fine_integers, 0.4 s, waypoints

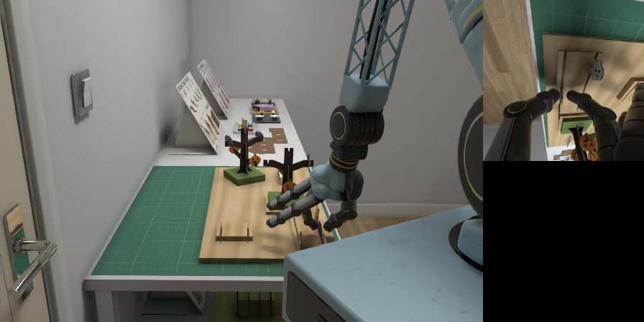R 605 -148 56, 34 -1 -94, 41 90 14, 11, tips 0 -19 175, 30 125 157, 0 16 178, -30 121 160. Camera -169 453 538, 85 -42 -32, -45 -90 0
60466,-14837,5554,6176,27345,934,1137,0,-1873,17540,3034,12450,15714,0,1594,17770,-3034,12128,16009

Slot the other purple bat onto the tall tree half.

60375,-14836,4880,6240,27248,891,16,0,-1272,17538,3034,12443,15722,0,975,17774,-3034,12434,15715
